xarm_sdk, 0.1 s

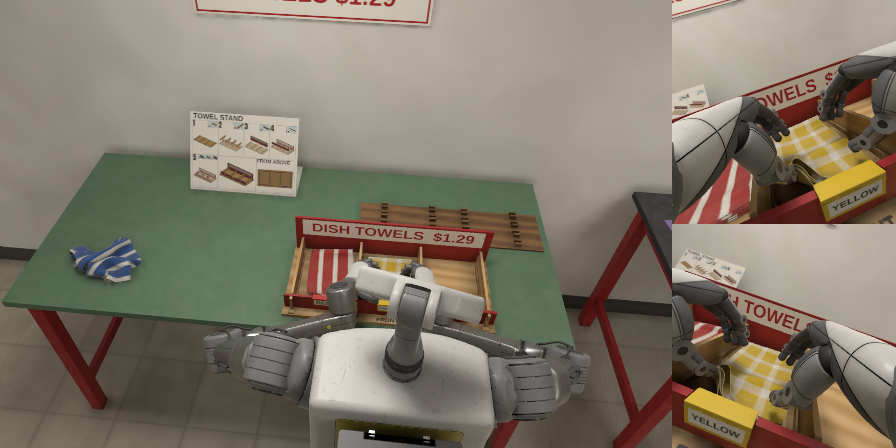R 622 -47 81, 37 35 -86, 92 -1 39, 50, tips 13 18 134, 25 83 135, 7 84 135, -11 84 131. L 622 50 80, 36 -36 -86, -92 1 -40, 50, tips 13 -18 134, 25 -84 135, 7 -84 135, -12 -84 132. Base. Camera -448 76 1363, 71 7 -70, 10 -99 1
right.set_servo_cartesian([621.8, -47.4, 81.0, 155.4, -19.2, 98.0])
right.set_gripper_position(407)
right.move_thumb(13.2, 17.7, 134.3)
right.move_index(24.9, 83.3, 135.2)
right.move_middle(6.9, 83.9, 135.3)
right.move_ring(-11.2, 84.3, 131.1)
left.set_servo_cartesian([621.7, 50.1, 80.0, -155.2, -19.3, -99.3])
left.set_gripper_position(409)
left.move_thumb(13.2, -17.7, 134.3)
left.move_index(25.2, -84.0, 135.4)
left.move_middle(6.6, -83.6, 135.3)
left.move_ring(-11.6, -84.3, 131.6)
base.move(0.0, 0.0, 0.0)

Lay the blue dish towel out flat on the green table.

right.set_servo_cartesian([619.2, -47.6, 86.0, 155.4, -19.2, 98.1])
right.set_gripper_position(408)
right.move_thumb(13.2, 17.2, 134.0)
right.move_index(24.6, 84.2, 135.9)
right.move_middle(6.8, 83.9, 135.2)
right.move_ring(-11.1, 83.8, 131.2)
left.set_servo_cartesian([618.4, 50.7, 85.1, -155.2, -19.3, -99.3])
left.set_gripper_position(410)
left.move_thumb(13.1, -18.1, 134.3)
left.move_index(25.6, -84.7, 135.9)
left.move_middle(6.6, -83.0, 136.0)
left.move_ring(-11.5, -84.1, 131.3)
base.move(0.0, -0.2, 0.0)
